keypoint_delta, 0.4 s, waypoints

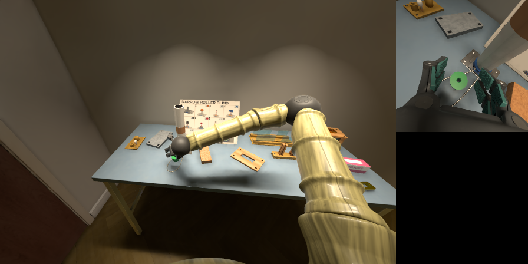R -139 530 586, -29 71 65, 91 0 41, 70. Head -11 34. Camera 610, 0 56 83, 100 0 0

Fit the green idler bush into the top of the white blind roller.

R497526508
